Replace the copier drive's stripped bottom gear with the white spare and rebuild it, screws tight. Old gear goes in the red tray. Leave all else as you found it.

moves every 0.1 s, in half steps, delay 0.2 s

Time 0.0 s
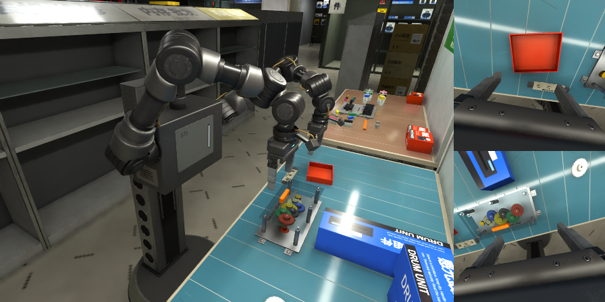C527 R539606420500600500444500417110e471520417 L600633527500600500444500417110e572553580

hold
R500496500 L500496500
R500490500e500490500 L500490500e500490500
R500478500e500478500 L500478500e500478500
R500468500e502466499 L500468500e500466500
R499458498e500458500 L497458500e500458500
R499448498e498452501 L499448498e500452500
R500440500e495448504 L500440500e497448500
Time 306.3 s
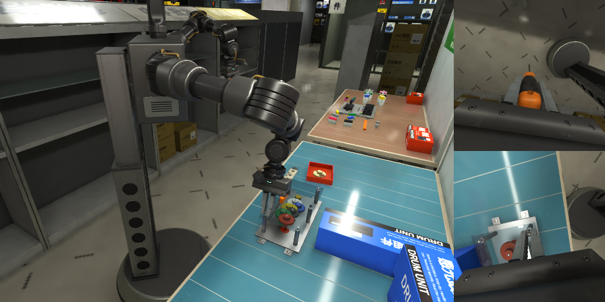C527 R532642425487597479414500551008e523541393 L503593631500600500447500415033e459508669

R495490494528500484500
R496494495519500488500
hold
R500500503503500498500
hold
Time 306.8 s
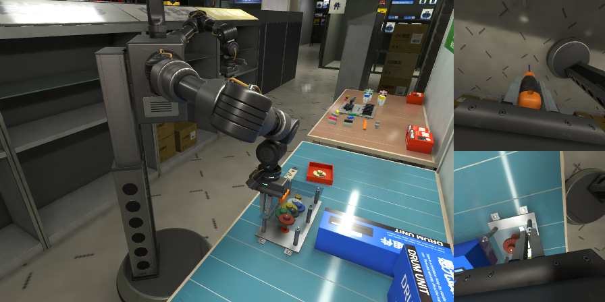C527 R531639423499600499414500551008e505541378 L503593631500600500447500415033e459508669

hold
hold
hold
hold
R500500500495500504500
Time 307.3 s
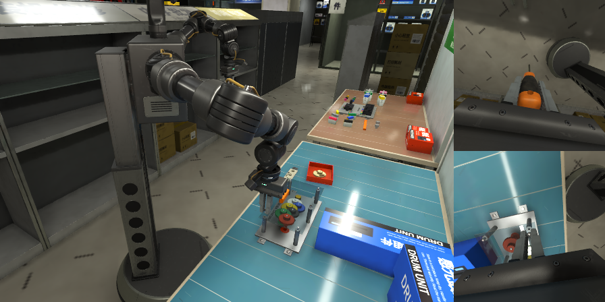C527 R531639424501600500414500551008e504541378 L503593631500600500447500415033e459508669

R501502502492500506500
R502504503486500508500
R502506503483500510500
R502506503480500513500
R502506503480500513500
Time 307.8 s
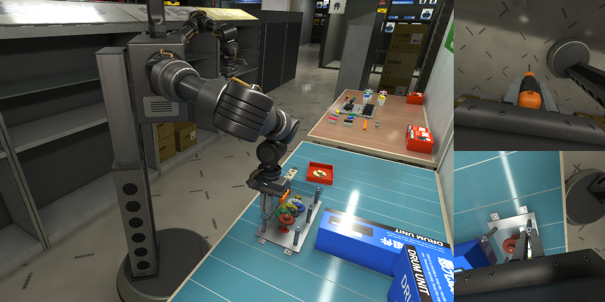C527 R531639424497600496414500551008e508541380 L503593631500600500447500415033e459508669

R502506503478500511500
R502506503482500509500
R501506502488500507500
R500508500
R500510500
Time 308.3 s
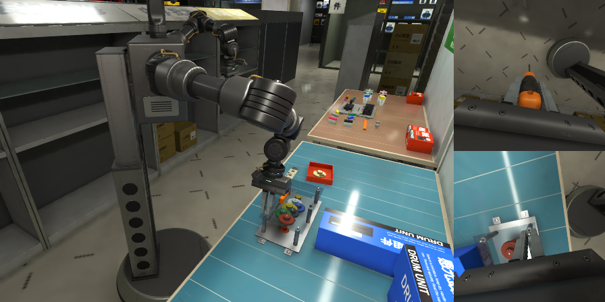C527 R532641425488597479414500551008e522541392 L503593631500600500447500415033e459508669

R500510500
R502506499
R500506500
hold
hold
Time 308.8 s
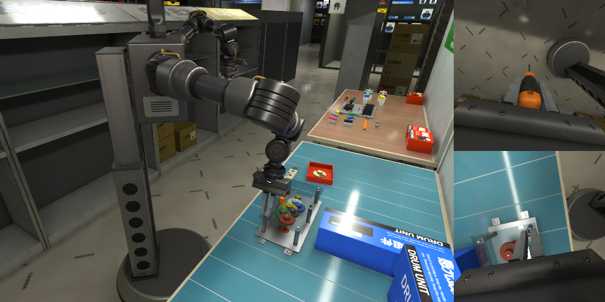C527 R532643425486596477414500551008e524542395 L503593631500600500447500415033e459508669

hold
R500502500
R500500500
R499494498503500498500
R499488498506500495500
R498484497516500491500
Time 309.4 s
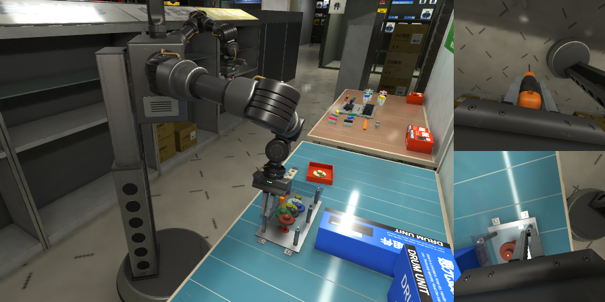C527 R532643425486596477414500551008e524542395 L503593631500600500447500415033e459508669

R496486495525500486500
R495488494530500483500
R495490494530500483500
R498494497520500487500
R499496498511500494500
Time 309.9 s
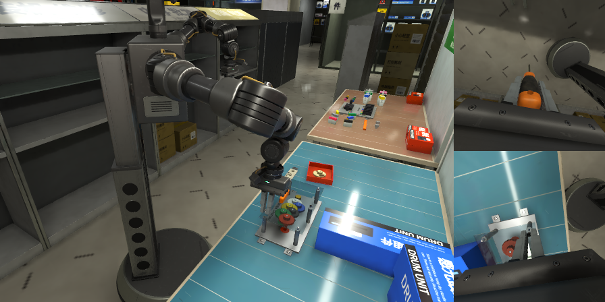C527 R532640424494599490414500551008e513541384 L503593631500600500447500415033e459508669

hold
hold
hold
hold
hold
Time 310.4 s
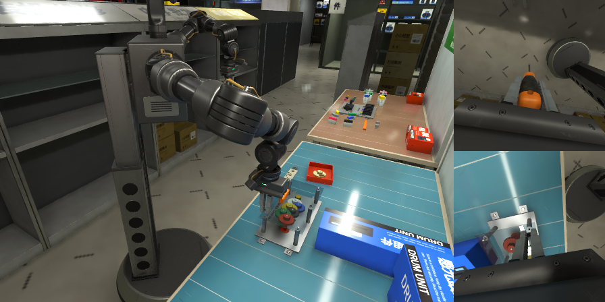C527 R531639424500600500414500551008e504541378 L503593631500600500447500415033e459508669

hold
R501502502497500502500
R501504502492500506500
R501506502486500508500e548494534
R502506503483500510500
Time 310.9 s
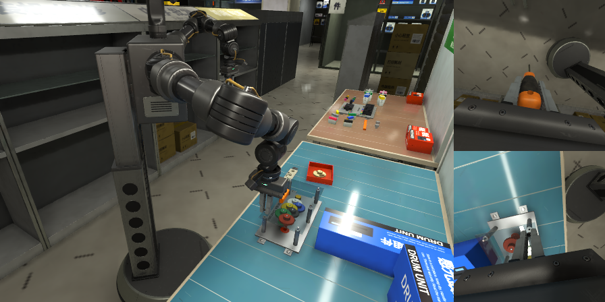C527 R531639424500600499414500551008e505541378 L503593631500600500447500415033e459508669

R502506503480500513500
R501506504480500513500
R502508503481500512500
R502508503483500510500
R501508502488500507500
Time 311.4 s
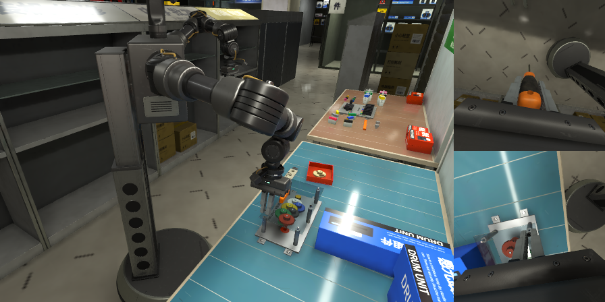C527 R532640424491599486414499551008e517541388 L503593631500600500447500415033e459508669

R501508502494500505500
R499508498
R499508498500500500500
R499506498
R500506500
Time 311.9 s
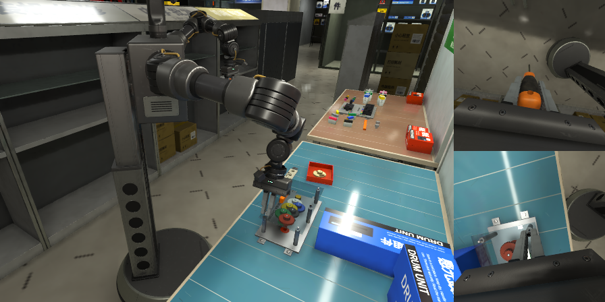C527 R532642425485596477414499551008e524542395 L503593631500600500447500415033e459508669

hold
hold
R500504500
R500500500
R500496500503500498500
R499490498506500495500
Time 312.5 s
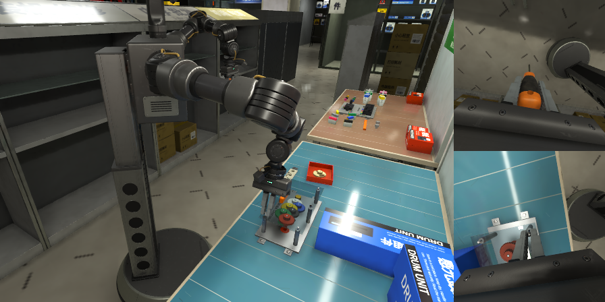C527 R532643425486596477414499551008e525542395 L503593631500600500447500415033e459508669

R498484497516500491500
R496484495525500484500
R495486494530500480500
R495490494528500481500
R498494497519500488500
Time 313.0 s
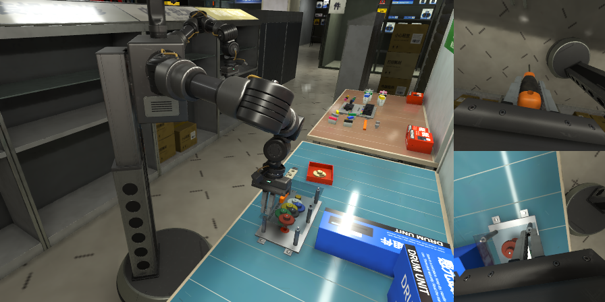C527 R532640424491599486414500551008e517541387 L503593631500600500447500415033e459508669

R498496501511500494500
R500498503
hold
hold
hold
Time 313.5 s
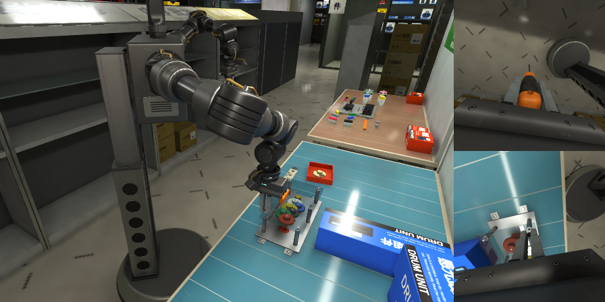C527 R531639424500600500414500551008e504541377 L503593631500600500447500415033e459508669

hold
hold
R501502502495500504500
R501504502492500506500
R502504503486500508500
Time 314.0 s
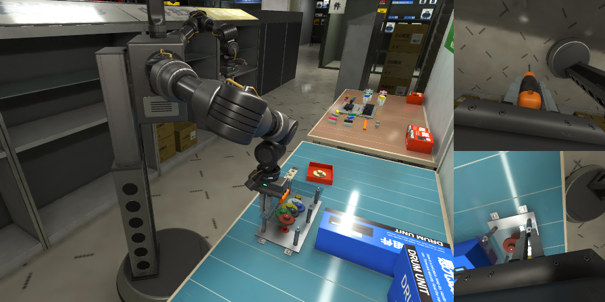C527 R531639424500600500414500551008e504541377 L503593631500600500447500415033e459508669

R502506503483500510500
R502506503480500513500
R502508503480500513500
R502506503481500512500e557498552
R500506503483500510500
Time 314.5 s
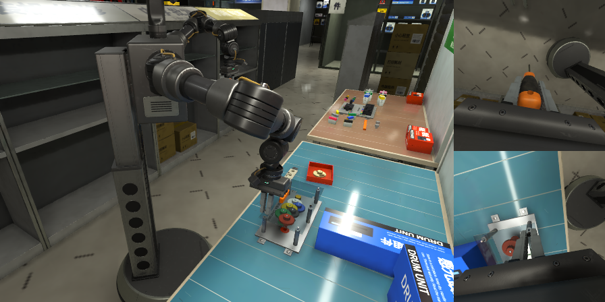C527 R531640424493599489414499551008e514541385 L503593631500600500447500415033e459508669

R501506502488500507500
R501508502494500505500
R500510500
R499510498
R499508498
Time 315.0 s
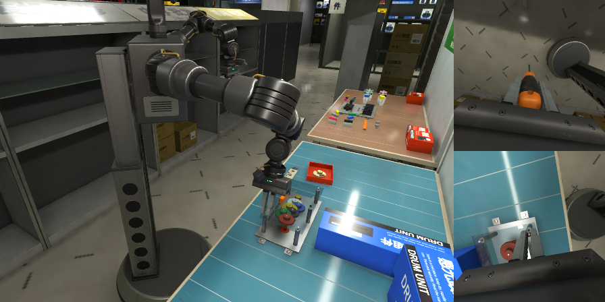C527 R532642425486596477414499551008e524541395 L503593631500600500447500415033e459508669

R500506500
hold
hold
R500504500
R500500500502500499500
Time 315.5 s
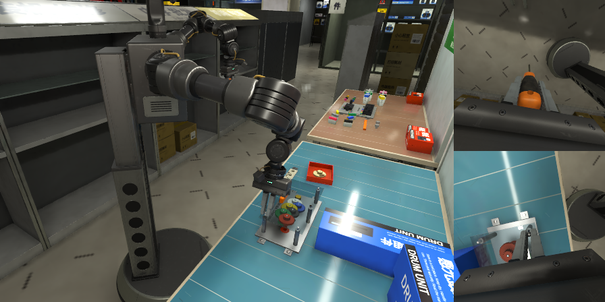C527 R532643425485596477414499551008e525542395 L503593631500600500447500415033e459508669

R500494500503500498500
R499488498506500495500
R498484497517500490500
R496486495525500484500
R495488494528500481500
R495490494527500482500
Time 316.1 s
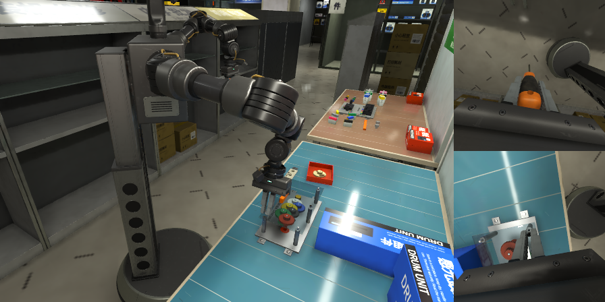C527 R532641425488598481414499551008e521541391 L503593631500600500447500415033e459508669

R498492497519500488500
R499496498511500494500
hold
hold
hold
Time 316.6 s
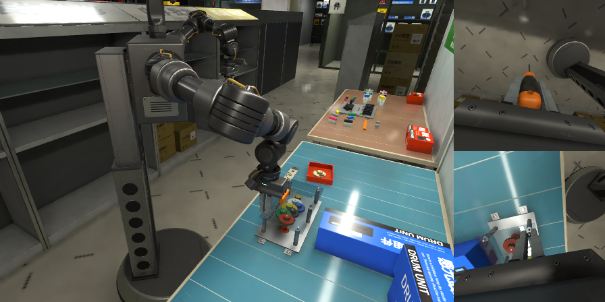C527 R531639423500600499414500551008e505541378 L503593631500600500447500415033e459508669

hold
hold
hold
R501502502
R501506502
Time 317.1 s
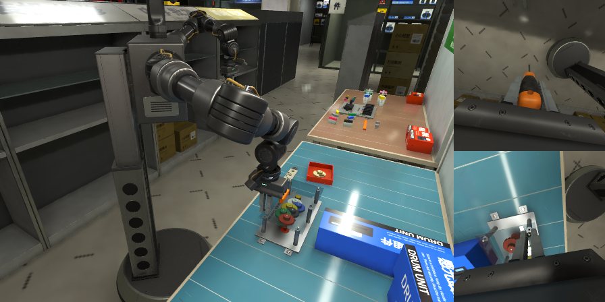C527 R531639423500600500414500551008e504541378 L503593631500600500447500415033e459508669

R500510500
R500514500
R500514500
R500514500
hold
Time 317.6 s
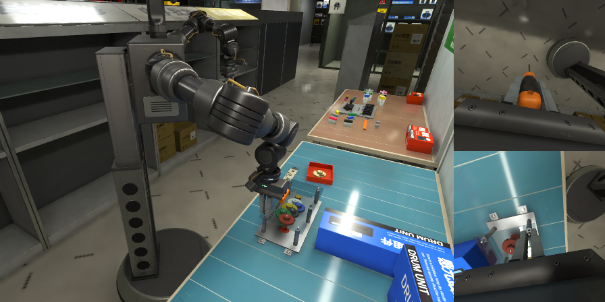C527 R531641424500600500414500551008e505542378 L503593631500600500447500415033e459508669

R500504500
hold
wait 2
R500502500
hold
R500504500
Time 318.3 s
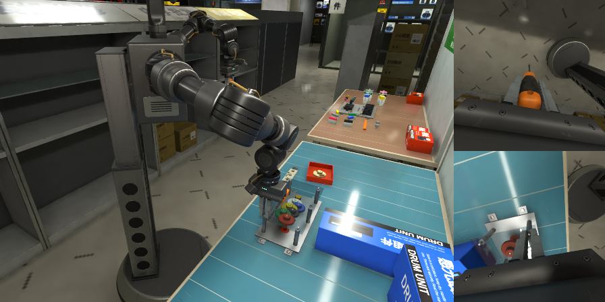C527 R531643424500600500414500551008e505543378 L503593631500600500447500415033e459508669

R500504500
R501504502
hold
R502500503
hold
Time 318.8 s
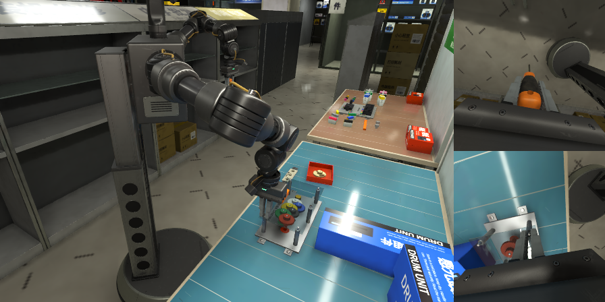C527 R531644424500600500414500551008e506543379 L503593631500600500447500415033e459508669

hold
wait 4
R501500502
hold
R502500503
hold
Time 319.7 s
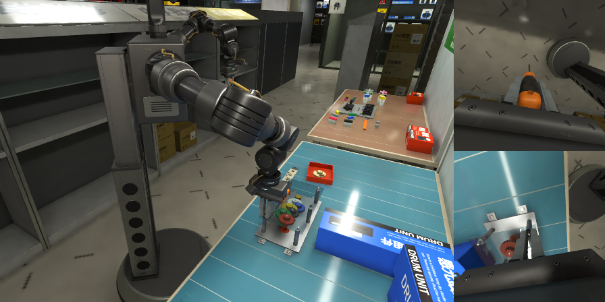C527 R532644424500600500414500551008e506543379 L503593631500600500447500415033e459508669

hold
R504500505
hold
hold
hold
R501500502
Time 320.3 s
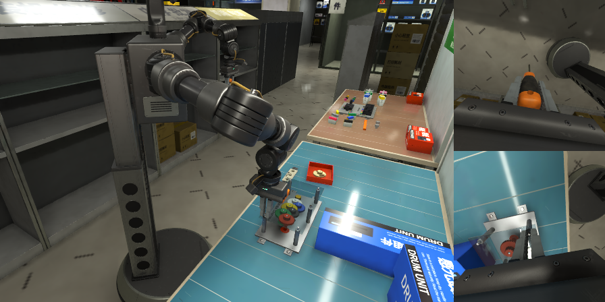C527 R532644424500600499414500551008e507543380 L503593631500600500447500415033e459508669

R500500500
R499500498
R498500497
hold
hold
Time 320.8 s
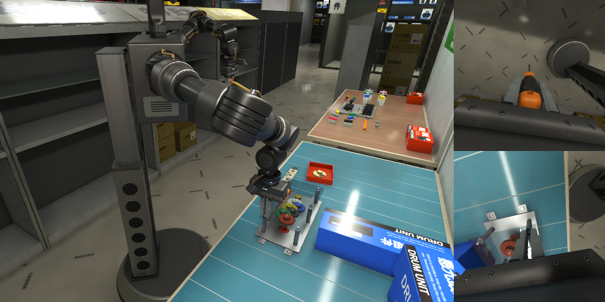C527 R532644424500600500414500551008e507543379 L503593631500600500447500415033e459508669

R499500498
hold
hold
hold
hold
hold
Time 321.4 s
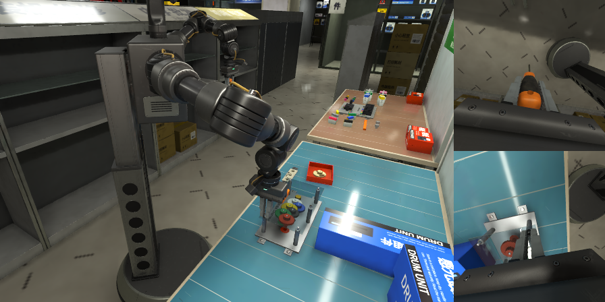C527 R532644424500600500414500551008e506543379 L503593631500600500447500415033e459508669

R500500500500500500516
hold
hold
hold
hold
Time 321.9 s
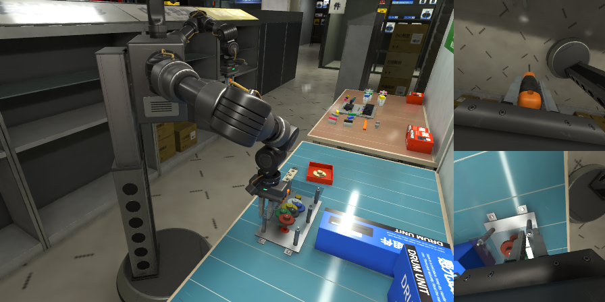C527 R532643424500600500414500551023e506543379 L503593631500600500447500415033e459508669

hold
R500492500
R500484500
R500474500
R498468501
R498468501
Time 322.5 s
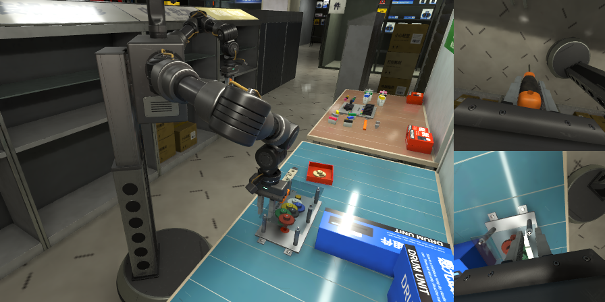C527 R532642424500600500414500551024e506542379 L503593631500600500447500415033e459508669

R500476500
R500488500
hold
hold
hold
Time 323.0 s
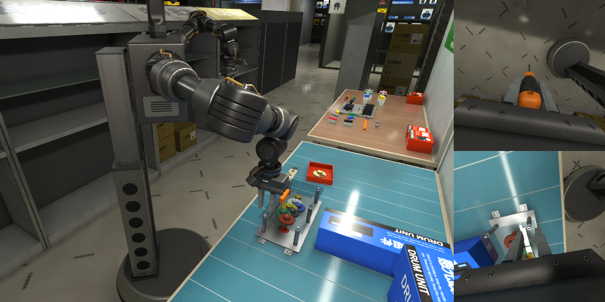C527 R532636424500600500414500551024e504540378 L503593631500600500447500415033e459508669

B500500498
B500500491
B500500481
R498500497 B500500470
L502498496 B500500460
B500500451
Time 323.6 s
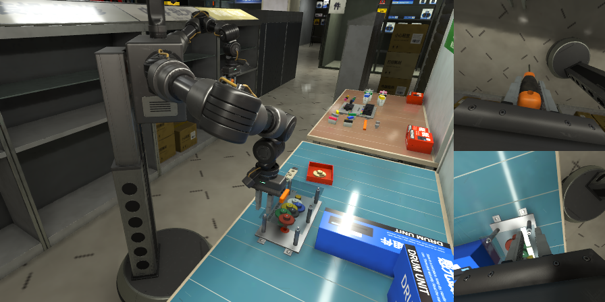C527 R528636421500600500416500554024e501540376 L506593628500600500444500417033e462508668

B500500443
R499500498 B500500435
L500500500 B500500429
B500500424
R499500498 L500498497 B500500419
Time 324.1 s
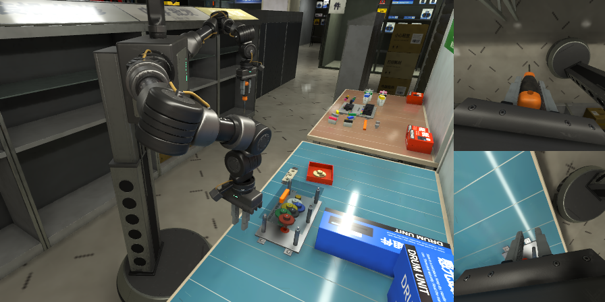C527 R510636404500600500426500567024e474540364 L524593612500600500431500428033e489508659

B500500415
B499500415
B499500415
B500500414
R498498501 B500500416
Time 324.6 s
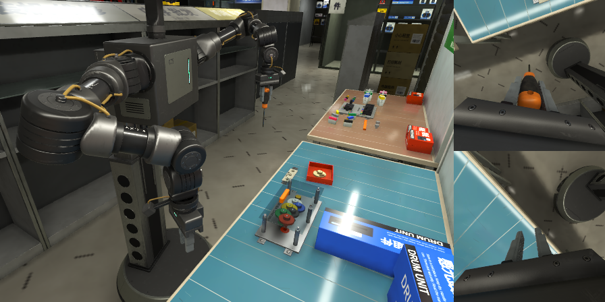C527 R474636384500600500448500586024e428540356 L547593579500600500413500451033e526507634

L500500500 B500500420
B499500426
B500500431
B500500438
B500500446
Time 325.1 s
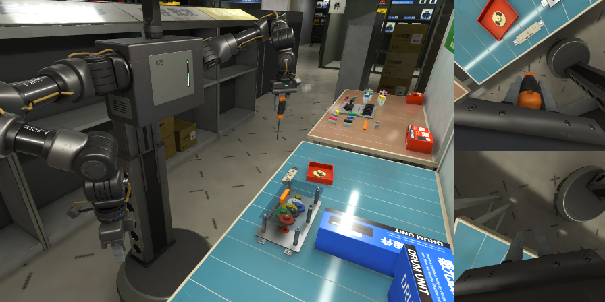C527 R433636375500600500475500597024e381540362 L559593541500600500403500478033e555508600

R503500500 L501500502 B499500455
B500500464
B500500474
L500500503 B500500485
R504500499 L501500504
